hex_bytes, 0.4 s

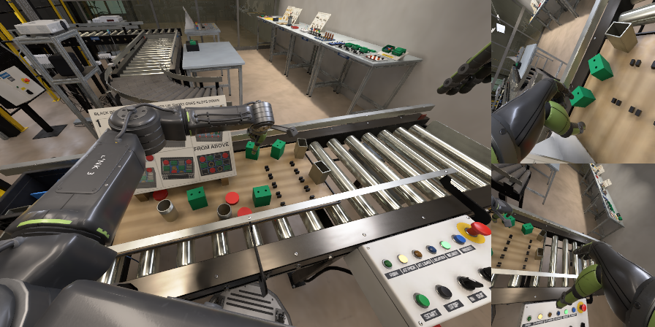R 355 122 243, 0 100 0, 18 0 98, 96, tips 15 -12 123, 21 106 124, 4 106 125, -13 107 122, -28 104 102. L 42 438 508, -21 98 4, -25 -2 -97, 37, tips 15 -11 124, 15 -82 125, 6 -44 74, -10 -40 66, -22 -39 60. Base. Head 10 47. Camera 558, 0 73 68, 100 0 0

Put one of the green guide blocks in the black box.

80080080080080080000080080080080080080080080080080080080080080080070850492F85C7FA82C9D2800800800800800800800800800800800800800800800800800800800800
